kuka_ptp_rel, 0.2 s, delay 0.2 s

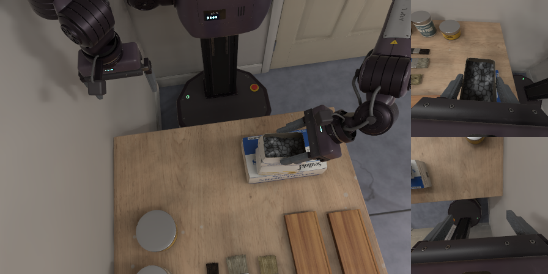R joints 167 -16 142 91 84 69 -132, 438 -264 1188, 0 0 -100, 0 -100 0, 110. L joints 119 38 -112 79 -49 57 -120, 575 77 1065, -7 -72 -69, -100 10 0, 67. Torso joints 636. Camera 827 -97 1766, -40 -1 -92, 12 99 -7

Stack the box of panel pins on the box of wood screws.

L: PTP_REL {A1 -0.38, A2 0.30, A3 -0.05, A4 0.35, A5 0.23, A6 -0.37, A7 -0.15}
L: GRIP(56.7)
